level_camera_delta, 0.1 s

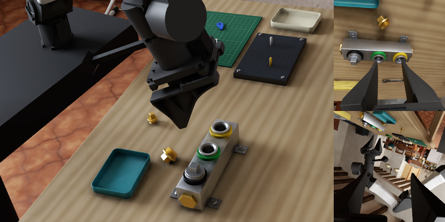R -425 438 560, 90 25 37, -43 24 87, 75. L -39 509 648, 38 92 -4, 18 -3 98, 41. Camera 606, -7 61 79, 99 12 0

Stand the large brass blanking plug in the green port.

R500500500 L472516498503480486505
